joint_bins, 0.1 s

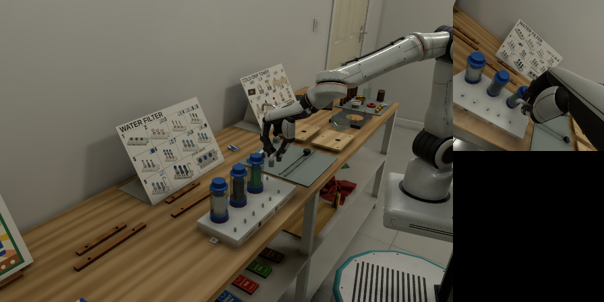R joints -41 2 106 -59 63 57, 556 280 987, 7 -3 -100, 97 -24 7, 6, tips 21 54 176, 33 81 177, 9 80 177, -15 61 79, -31 59 72. Torso joints 386. Base. Camera 288 1327 1517, 35 -83 -44, -92 -39 0

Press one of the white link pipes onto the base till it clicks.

124 137 126 125 124 139 0 128 128 128 128 128 128 128 128 128 128 128 128 128 128 128 128 128 128 128
